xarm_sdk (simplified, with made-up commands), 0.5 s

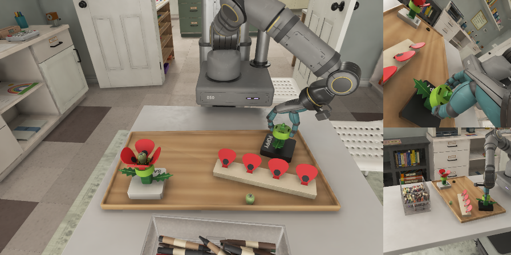R 369 180 88, -1 -1 -100, -49 -87 1, 44, tips 13 7 104, 18 63 105, 4 64 105. Base. Camera 951 7 518, -80 -13 -59, -13 99 -5
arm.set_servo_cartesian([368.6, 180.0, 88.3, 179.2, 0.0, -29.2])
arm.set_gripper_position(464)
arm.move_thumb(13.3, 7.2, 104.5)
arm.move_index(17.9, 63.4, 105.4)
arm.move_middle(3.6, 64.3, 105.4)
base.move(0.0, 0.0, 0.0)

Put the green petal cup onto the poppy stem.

arm.set_servo_cartesian([368.5, 180.1, 93.4, 179.2, 0.0, -29.3])
arm.set_gripper_position(523)
arm.move_thumb(13.2, 4.1, 104.5)
arm.move_index(18.1, 67.0, 105.6)
arm.move_middle(3.5, 67.7, 105.7)
base.move(-0.1, 0.0, 0.0)
